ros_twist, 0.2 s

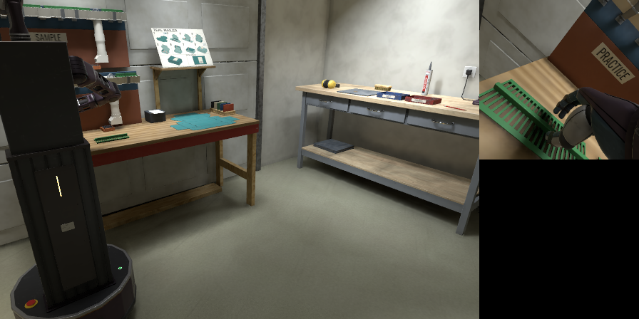R 473 -109 796, 9 0 -100, 100 0 9, 30, tips 13 18 105, 20 61 105, 5 61 105, -8 34 56, -18 33 50. Base. Camera -1421 98 1301, 74 -57 -36, -61 -80 1

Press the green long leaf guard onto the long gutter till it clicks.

twist: {linear: {x: 0.003, y: 0.000, z: -0.014}, angular: {x: -0.02, y: 0.00, z: -0.02}}
gripper: {position: 0.030}
thumb: {thumb_x: 0.000, thumb_y: 0.000, thumb_z: 0.000}
index: {index_x: 0.000, index_y: 0.000, index_z: 0.000}
middle: {middle_x: 0.000, middle_y: 0.000, middle_z: 0.000}
ring: {ring_x: 0.000, ring_y: 0.000, ring_z: 0.000}
little: {little_x: 0.000, little_y: 0.000, little_z: 0.000}
cmd_vel: {linear: {x: 0.000, y: 0.000}, angular: {z: 0.00}}
